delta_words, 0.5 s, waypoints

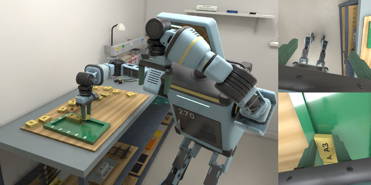R -258 599 1128, 0 100 0, -42 0 -91, 36. L 70 288 797, 0 100 -1, -74 0 68, 110. Base. Camera 1513, 2 37 93, 100 -6 0

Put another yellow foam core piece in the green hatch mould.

R down 6 near 2 close 1 L right 0 B500500500
